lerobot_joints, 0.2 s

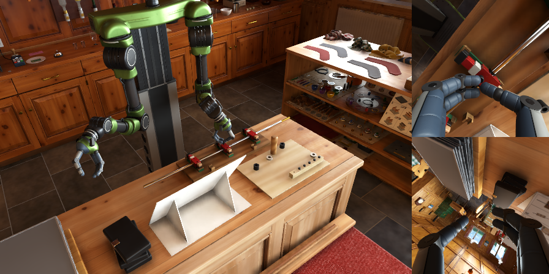R joints 50 -10 136 0 -38 -144, 434 -556 1146, 77 -32 -55, -9 80 -60, 41, tips 0 -30 145, 12 29 147, -12 29 147. L joints -28 -13 128 -37 -96 -122, 382 134 946, 0 0 -100, 77 64 0, 0, tips 0 8 129, 12 -8 130, -12 -7 131. Torso joints 690. Base. Camera 1503 -664 1967, -69 43 -58, 56 83 -6
{"right_j1.pos": 49.8, "right_j2.pos": -10.2, "right_j3.pos": 136.2, "right_j4.pos": 0.4, "right_j5.pos": -38.1, "right_j6.pos": -144.4, "right_grip.pos": 33, "right_thumb_x.pos": 0.0, "right_thumb_y.pos": -29.8, "right_thumb_z.pos": 145.4, "right_index_x.pos": 11.5, "right_index_y.pos": 28.7, "right_index_z.pos": 146.5, "right_middle_x.pos": -11.5, "right_middle_y.pos": 28.6, "right_middle_z.pos": 146.6, "left_j1.pos": -28.2, "left_j2.pos": -13.0, "left_j3.pos": 128.2, "left_j4.pos": -37.0, "left_j5.pos": -96.0, "left_j6.pos": -122.1, "left_grip.pos": 0, "left_thumb_x.pos": 0.0, "left_thumb_y.pos": 8.5, "left_thumb_z.pos": 129.3, "left_index_x.pos": 11.5, "left_index_y.pos": -8.1, "left_index_z.pos": 130.3, "left_middle_x.pos": -11.5, "left_middle_y.pos": -7.3, "left_middle_z.pos": 130.6, "t1.pos": 689.9, "forward.pos": 0.0, "left.pos": 0.0, "turn_left.pos": 0.0}

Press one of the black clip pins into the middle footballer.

{"right_j1.pos": 49.8, "right_j2.pos": -10.2, "right_j3.pos": 136.2, "right_j4.pos": 0.4, "right_j5.pos": -38.1, "right_j6.pos": -144.5, "right_grip.pos": 33, "right_thumb_x.pos": 0.0, "right_thumb_y.pos": -30.2, "right_thumb_z.pos": 145.9, "right_index_x.pos": 11.5, "right_index_y.pos": 28.5, "right_index_z.pos": 147.0, "right_middle_x.pos": -11.5, "right_middle_y.pos": 28.4, "right_middle_z.pos": 147.1, "left_j1.pos": -28.2, "left_j2.pos": -13.0, "left_j3.pos": 128.2, "left_j4.pos": -37.0, "left_j5.pos": -96.1, "left_j6.pos": -122.2, "left_grip.pos": 0, "left_thumb_x.pos": 0.0, "left_thumb_y.pos": 5.6, "left_thumb_z.pos": 128.3, "left_index_x.pos": 11.5, "left_index_y.pos": -6.4, "left_index_z.pos": 129.3, "left_middle_x.pos": -11.5, "left_middle_y.pos": -5.0, "left_middle_z.pos": 130.4, "t1.pos": 689.9, "forward.pos": 0.0, "left.pos": -0.2, "turn_left.pos": 0.0}
